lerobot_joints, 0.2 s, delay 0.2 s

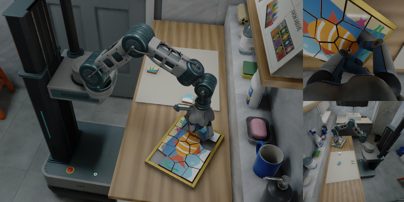R joints 51 -39 38 85 0 57 -62, 604 -226 46, 0 0 -100, 65 76 0, 0, tips 0 22 127, 35 0 159, 0 -18 94, -35 0 159. Torso joints 513. Base. Camera 537 -1071 1047, -11 70 -71, 99 17 2
{"j1.pos": 51.4, "j2.pos": -38.9, "j3.pos": 37.6, "j4.pos": 84.7, "j5.pos": -0.2, "j6.pos": 57.5, "j7.pos": -61.7, "grip.pos": 0, "thumb_x.pos": 0.0, "thumb_y.pos": 22.5, "thumb_z.pos": 127.0, "index_x.pos": 35.5, "index_y.pos": 0.0, "index_z.pos": 158.9, "middle_x.pos": 0.0, "middle_y.pos": -18.1, "middle_z.pos": 94.2, "ring_x.pos": -34.7, "ring_y.pos": 0.0, "ring_z.pos": 158.5, "t1.pos": 513.3, "forward.pos": 0.0, "left.pos": 0.0, "turn_left.pos": 0.0}

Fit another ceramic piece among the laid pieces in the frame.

{"j1.pos": 51.5, "j2.pos": -39.0, "j3.pos": 38.4, "j4.pos": 85.3, "j5.pos": -0.2, "j6.pos": 56.1, "j7.pos": -61.7, "grip.pos": 0, "thumb_x.pos": 0.0, "thumb_y.pos": 28.3, "thumb_z.pos": 120.6, "index_x.pos": 22.7, "index_y.pos": 0.0, "index_z.pos": 154.9, "middle_x.pos": 0.0, "middle_y.pos": -22.9, "middle_z.pos": 93.5, "ring_x.pos": -21.4, "ring_y.pos": 0.0, "ring_z.pos": 154.5, "t1.pos": 513.3, "forward.pos": 0.0, "left.pos": 0.0, "turn_left.pos": 0.0}
